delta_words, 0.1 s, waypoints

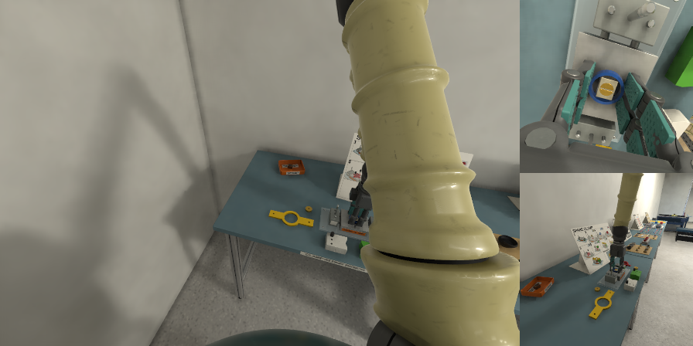R 373 639 519, 0 100 1, -30 1 -95, 38. Base. Camera 698, 0 63 78, 100 0 0

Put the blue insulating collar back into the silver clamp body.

R tipaway 0 open 12 B500500500
